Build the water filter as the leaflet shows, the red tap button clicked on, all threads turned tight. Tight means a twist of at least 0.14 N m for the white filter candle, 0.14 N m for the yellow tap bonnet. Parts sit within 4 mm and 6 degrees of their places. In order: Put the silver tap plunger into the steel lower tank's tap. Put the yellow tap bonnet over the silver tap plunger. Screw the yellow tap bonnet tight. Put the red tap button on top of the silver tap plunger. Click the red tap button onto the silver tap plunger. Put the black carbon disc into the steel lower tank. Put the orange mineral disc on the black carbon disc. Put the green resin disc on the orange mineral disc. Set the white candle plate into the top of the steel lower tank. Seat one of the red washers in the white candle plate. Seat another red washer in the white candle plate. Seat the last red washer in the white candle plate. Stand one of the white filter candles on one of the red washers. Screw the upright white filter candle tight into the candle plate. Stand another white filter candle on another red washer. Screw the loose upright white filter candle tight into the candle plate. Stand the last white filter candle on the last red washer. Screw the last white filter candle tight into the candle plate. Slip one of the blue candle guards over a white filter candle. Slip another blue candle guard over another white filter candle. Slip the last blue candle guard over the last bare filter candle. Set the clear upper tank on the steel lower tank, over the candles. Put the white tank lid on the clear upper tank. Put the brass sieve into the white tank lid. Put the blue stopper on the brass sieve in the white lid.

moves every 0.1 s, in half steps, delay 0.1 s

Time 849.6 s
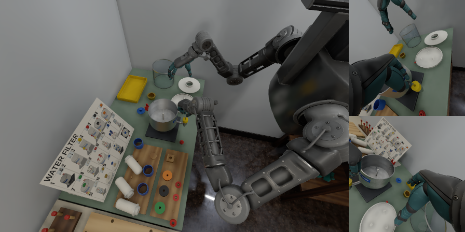C556 R514652421501600500401501484096t515488623i521606624m504606625r487607622e600665441 L522673371502600500556499417000t516463623i516441624m506456574r490460566e551640262

L494484472511470487500t499513501i499490501
L493490467512466485500
L494496466514466486500t500504500
L495504464513466488500
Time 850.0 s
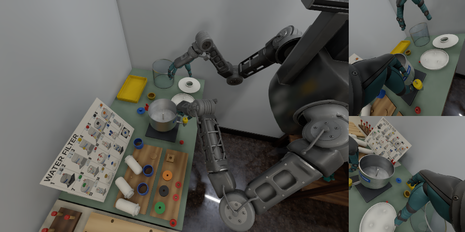C556 R514652421501600500401501484096t515488623i521606624m504606625r487607622e600665441 L521670366510599510572499431018t514476624i515430625m506456574r490460566e555641256

L496508466515466489500
L495512468517464489500
L496516471516464491500
L498520473516466491500
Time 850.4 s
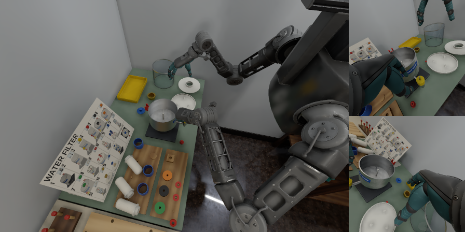C556 R514652421501600500401501484096t515488623i521606624m504606625r487607622e600665441 L521671359514596524587500451019t515477624i515430625m506456574r490460566e563642249

L499524476518466492500
L500526478517466494500
L499528480517466496500
L500526483519466497500
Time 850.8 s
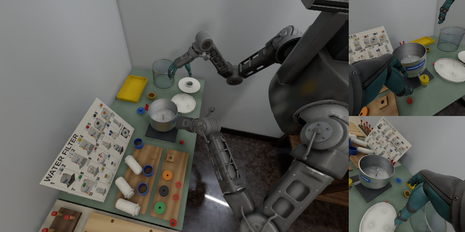C556 R514652421501600500401501484096t515488623i521606624m504606625r487607622e600665441 L520675356512592537596499471019t515477624i515430625m506456574r490460566e570644245

L501528486520466497500
L501528486520464499500e546520492
L503530488519464501500
L502530490518466503500
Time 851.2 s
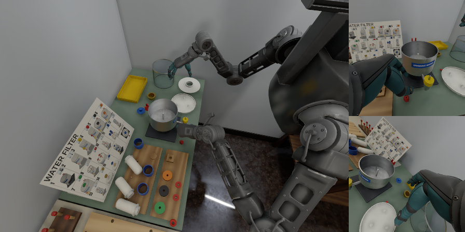C556 R514652421501600500401501484096t515488623i521606624m504606625r487607622e600665441 L520681353503586552600499495019t515477624i515430625m506456574r490460566e579648242

L504532491518466503500
L504532491518464503500
L506532491517464505500
L505532493517466507500
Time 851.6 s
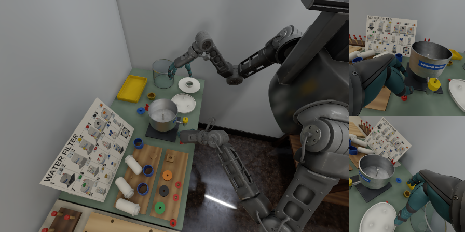C556 R514652421501600500401501484096t515488623i521606624m504606625r487607622e600665441 L520687351485577562597500523019t515477624i515430625m506456574r490460566e594656246

L504534495519466507500e563534531
L504534495519466507500e563534537
L506534496516464508500e566534545
L505534498515464510500
